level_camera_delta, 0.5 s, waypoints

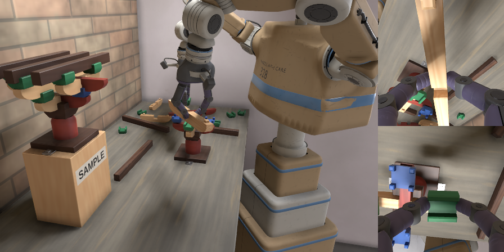R -10 305 1005, -1 100 0, 13 0 99, 26, tips 0 -20 146, 0 23 147. L 6 250 710, -10 97 24, -92 0 -39, 12, tips 0 12 145, 0 -16 146. Base. Camera 487, 0 37 93, 100 -1 0

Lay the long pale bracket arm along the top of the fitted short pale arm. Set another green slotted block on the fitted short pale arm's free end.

R540527486500511499485t500528486i500458477 L500500499500500500488t500475486i500540475 B500500500
